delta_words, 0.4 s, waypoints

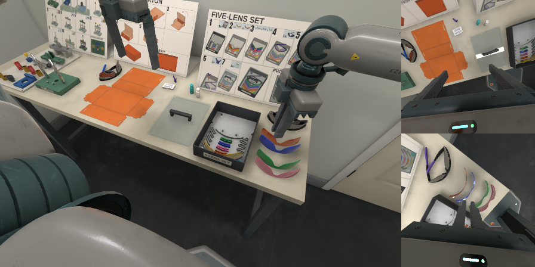R 224 422 356, -1 100 0, 4 0 -100, 13. L -193 304 551, 0 100 0, 85 0 -52, 128. Base. Camera 524, 0 77 64, 100 0 0

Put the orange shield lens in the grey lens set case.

R right 59 down 25 away 18 cw 4 tipright 1 open 3 L right 0 tipaway 0 B501499500
